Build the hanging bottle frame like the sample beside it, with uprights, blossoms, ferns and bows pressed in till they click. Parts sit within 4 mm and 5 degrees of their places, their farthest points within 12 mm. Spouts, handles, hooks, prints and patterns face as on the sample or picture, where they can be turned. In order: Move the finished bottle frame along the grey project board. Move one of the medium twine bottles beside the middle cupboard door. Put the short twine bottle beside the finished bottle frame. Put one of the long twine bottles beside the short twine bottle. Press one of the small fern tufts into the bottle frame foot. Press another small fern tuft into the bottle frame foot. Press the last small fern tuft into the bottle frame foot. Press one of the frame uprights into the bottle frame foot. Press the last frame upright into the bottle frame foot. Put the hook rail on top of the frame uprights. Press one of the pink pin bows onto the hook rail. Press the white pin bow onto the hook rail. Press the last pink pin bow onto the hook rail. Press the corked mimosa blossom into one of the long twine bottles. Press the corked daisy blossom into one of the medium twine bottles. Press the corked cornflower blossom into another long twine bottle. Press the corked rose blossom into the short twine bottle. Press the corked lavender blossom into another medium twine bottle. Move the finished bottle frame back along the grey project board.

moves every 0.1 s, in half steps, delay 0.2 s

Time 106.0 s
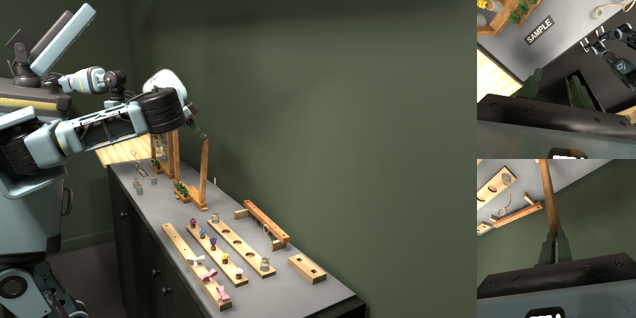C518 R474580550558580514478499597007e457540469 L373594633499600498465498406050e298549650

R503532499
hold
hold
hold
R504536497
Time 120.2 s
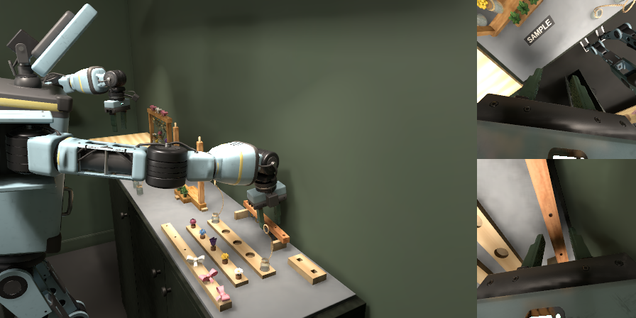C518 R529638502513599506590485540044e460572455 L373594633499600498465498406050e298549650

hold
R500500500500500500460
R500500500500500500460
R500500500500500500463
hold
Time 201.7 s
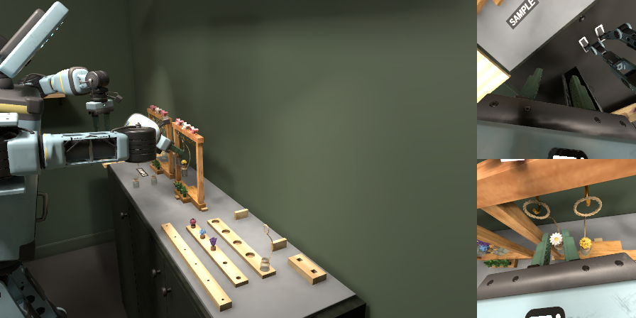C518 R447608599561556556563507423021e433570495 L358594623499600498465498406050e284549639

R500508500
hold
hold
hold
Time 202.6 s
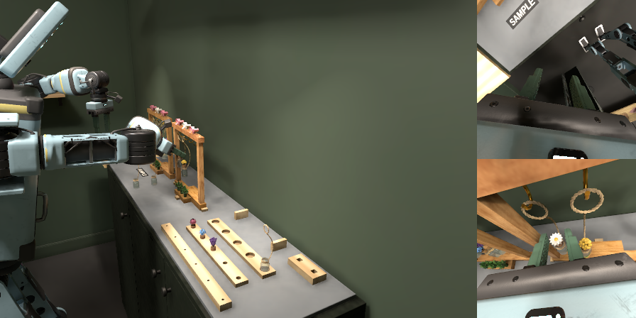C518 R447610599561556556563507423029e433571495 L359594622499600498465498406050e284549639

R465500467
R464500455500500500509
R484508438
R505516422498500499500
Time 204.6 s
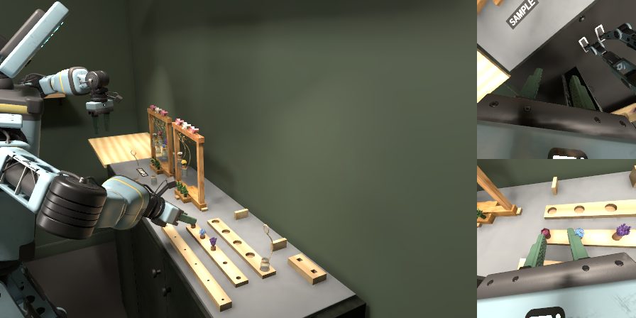C518 R467632494560557556569500427038e426570394 L358594622499600498465498406050e284549639

R508506479
R503502495
hold
hold
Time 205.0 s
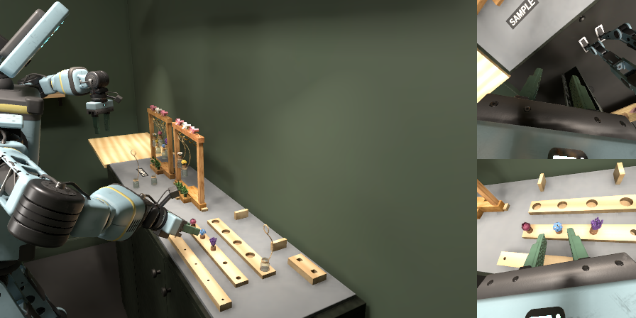C518 R470633488559557557569500428038e422570390 L359594623499600498465498406050e284549639

R511508510
R520518519
R526524524499500502500e529504532
R528524525e529504532
R525520521e523508529
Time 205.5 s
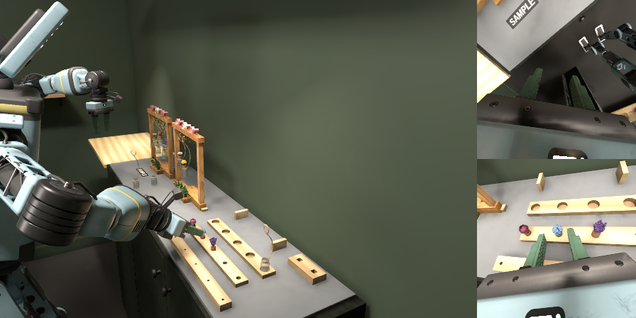C518 R473637491559558556569500428038e426571394 L359594622499600498465498406050e284549639

R518520518e518510522
R511508510e509504513
hold
hold
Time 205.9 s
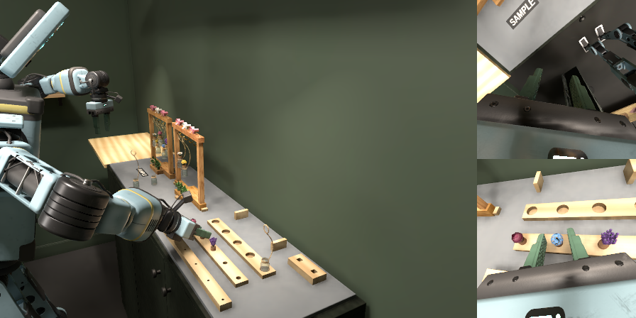C518 R477641495559558556569500428038e430572399 L359594622499600498465498406050e284549639

hold
R500500500502500501462
hold
hold
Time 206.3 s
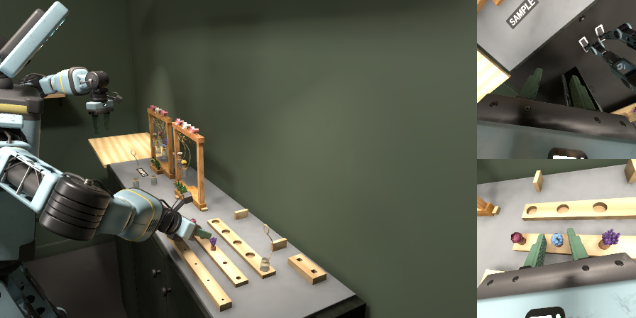C518 R477640495559558557569500428036e430572399 L359594623499600498465498406050e284549639

hold
hold
hold
R500490500
R500478500
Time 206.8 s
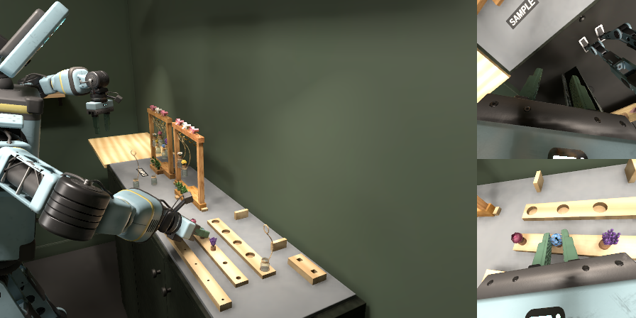C518 R477641495559558557569501428019e430572399 L359594622499600498465498406050e284549639

R500470500498500499500
R499466502
R489464513500498500500
R476464526500496500500
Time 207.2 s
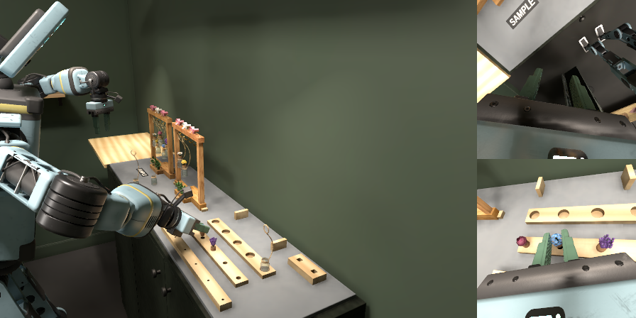C518 R477635495559558556569500428019e429570398 L358594622499600498465498406050e284549639

R456466552500492500500
R437468573500488500500
R426472586500486500500
R420476590500486500500e542498568
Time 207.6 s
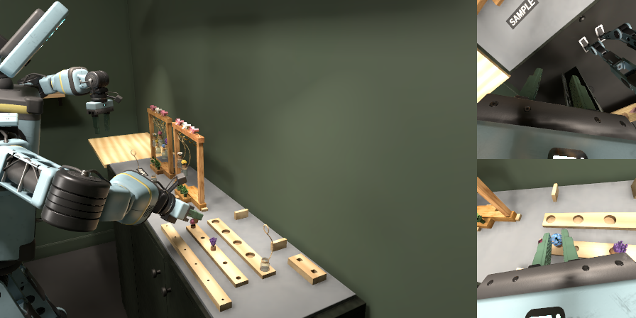C518 R468627505556558560573500432019e432568402 L358594622499600498465498406050e284549639

R418484593502484501500e543500580
R418490593502484501500
R418496593502486501500
R416504592500486500500
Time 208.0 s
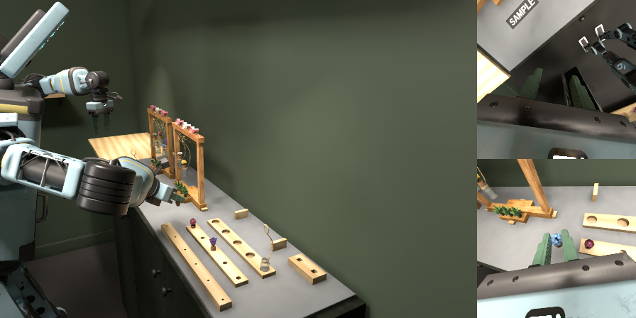C518 R451623526548557566580500441019e441569419 L359594622499600498465498406050e284549639

R415506594500484500500
R416504592500484500500
R417506590500486500500e505514614
R419504591502486501500e496512616
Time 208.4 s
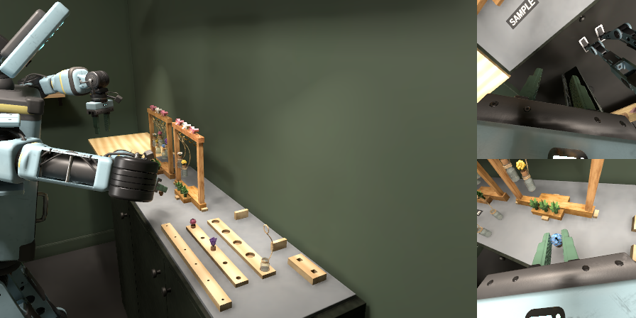C518 R433624546541558571587500450019e446573443 L359594623499600498465498406050e284549639

R416506592502486501500
R416506592500486500500
R417504590500484500500
R419504587500484500500
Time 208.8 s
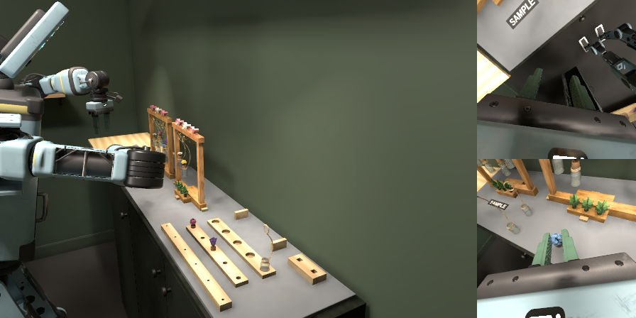C518 R415626566533557575591500459019e444577468 L359594622499600498465498406050e284549639

R425504579500488500500
R436504566500490500500
R454502548502492501500
R471502530502494501500
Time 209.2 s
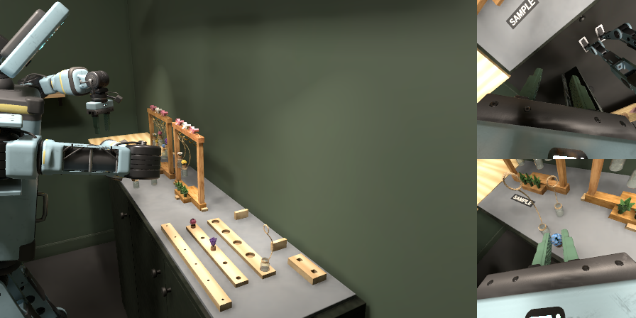C518 R400627584526558577595499469019e436579488 L358594623499600498465498406050e284549639

R487500513
R496500503
hold
R500500500
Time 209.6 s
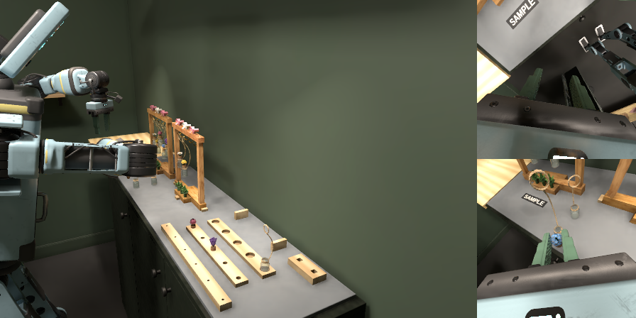C518 R396627588524557579596500471019e433580492 L359594622499600498465498406050e284549639

R501500503
R504504513
R507506526499498502500
R509510536
R512510539
R509512536
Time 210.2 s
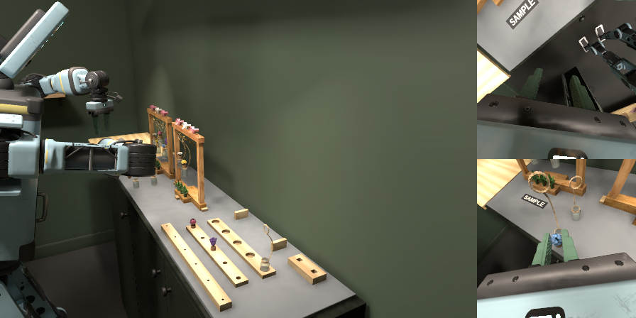C518 R397628592523558578596500472019e432580494 L358594622499600498465498406050e284549639

R508512529499500502500
R504512518
R502512505
R500512500
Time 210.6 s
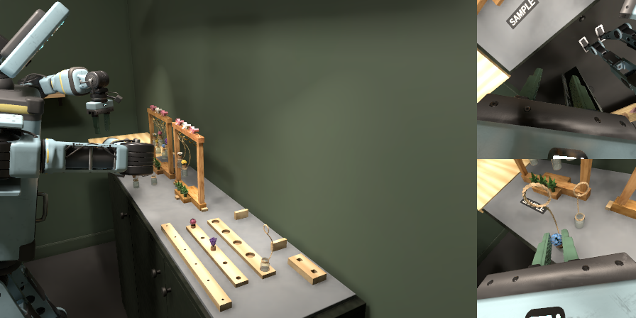C518 R399631600522558578596501472019e429581497 L358594623499600498465498406050e284549639

R500512500
hold
hold
hold
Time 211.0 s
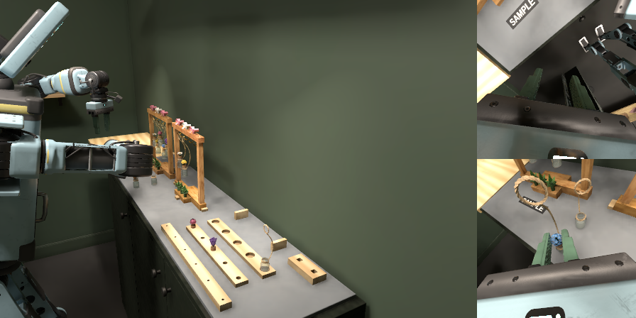C518 R399633600522558578596501472019e429582497 L358594622499600498465498406050e284549639

hold
R500504500
R500510500
R500514500
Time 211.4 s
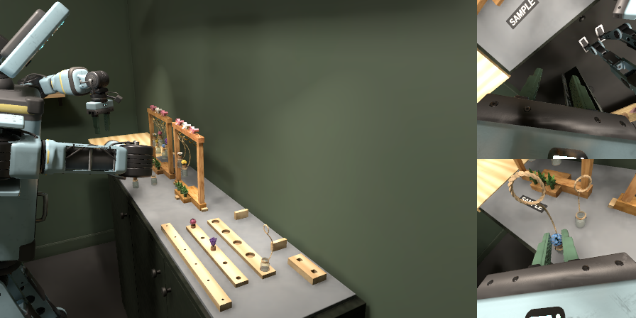C518 R399634600522558578596501472019e429582497 L358594622499600498465498406050e284549639

R501514498
R501514498
hold
hold
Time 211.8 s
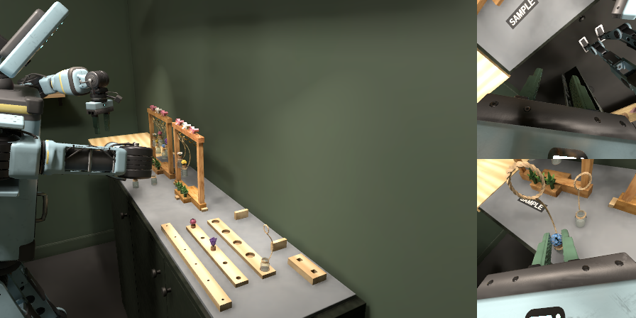C518 R399634600523557579596501472019e429583497 L358594622499600498465498406050e284549639

R500494500
R504474497
R521458488500508500500
R545458473500516500500
R575466453500528500500
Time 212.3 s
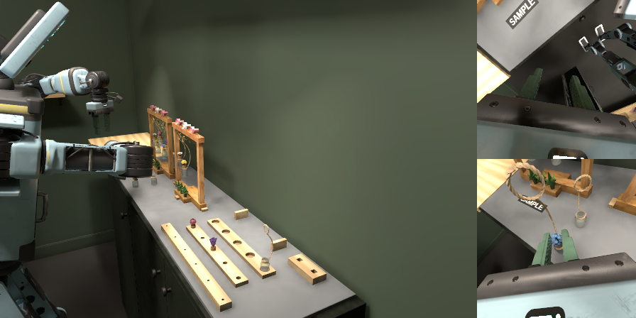C518 R400631600523558578596501471019e430580496 L359594623499600498465498406050e284549639

R601472436500538500500
R609476429500542500500
R612476428498542499500
R613476427498542499500
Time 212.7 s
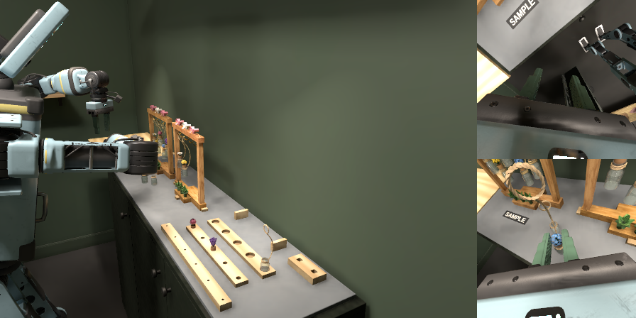C518 R417623588540558571587501450019e437576486 L359594622499600498465498406050e284549639

R611474426500542500500
R599478431500540500500
R585482442498534499500
R563486458498526499500
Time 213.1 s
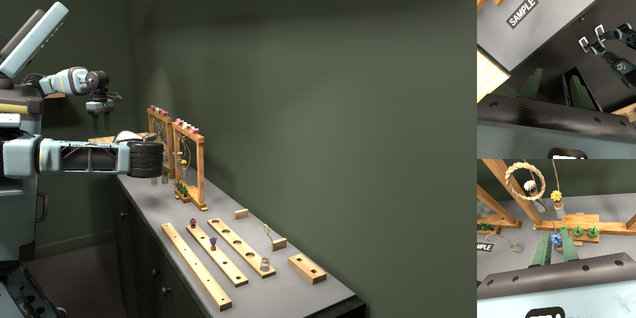C518 R441618572560558555567501426019e443573474 L358594622499600498465498406050e284549639

R540490473498516499500e504486487
R518496487500508500500
hold
R500502500
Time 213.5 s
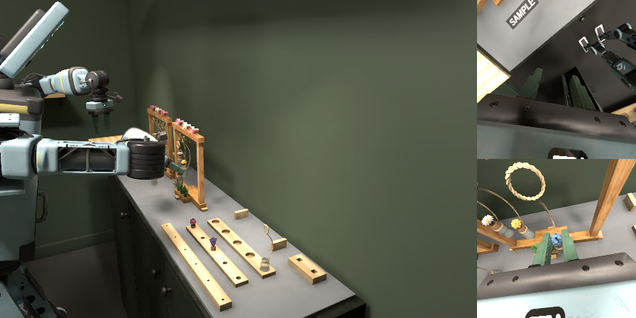C518 R453615563569558544553500416019e444571470 L359594622499600498465498406050e283549639

hold
R501500503
R509498509503504499500
R519496516503508499500
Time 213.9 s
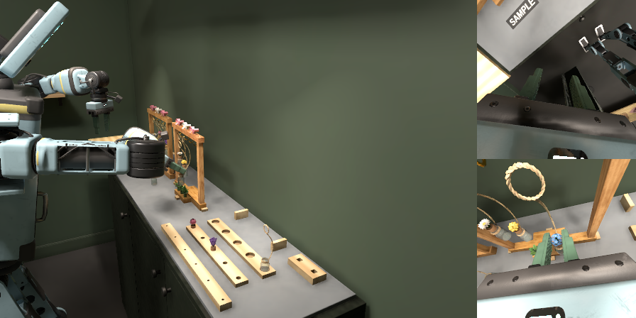C518 R453615563569558543553500415019e444571470 L359594622499600498465498406050e284549639

R526496520503508499500
R529494519504506500500
R527496518502504501500
R523500516
